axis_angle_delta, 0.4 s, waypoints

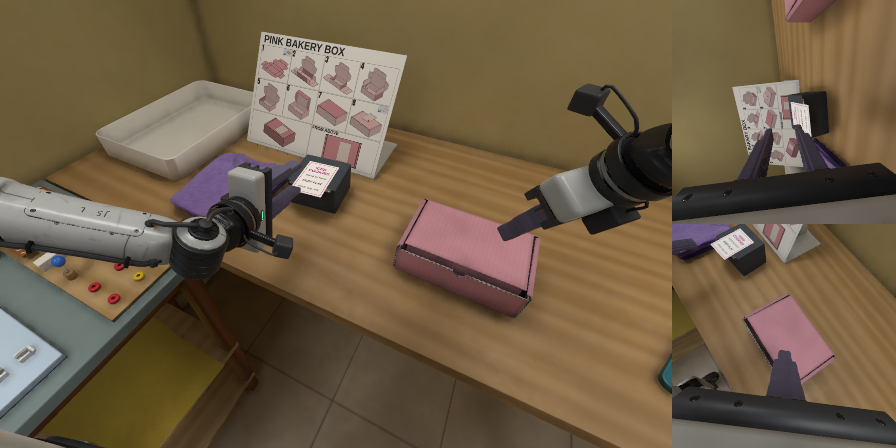R 525 -165 1021, 35 23 -91, 55 -83 0, 0. L 594 210 1001, 95 -12 -28, -28 3 -96, 40. Base. Head 13 46. Camera 149 18 1375, 67 16 -72, 23 -97 0

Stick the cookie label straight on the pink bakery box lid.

right position: -0.1 0.0 0.1
left position: -0.2 0.4 -6.2; rotation: -0.07 0.02 -1.00 0.4
base: 0.0 0.0 0.0
head: 0.1 0.0
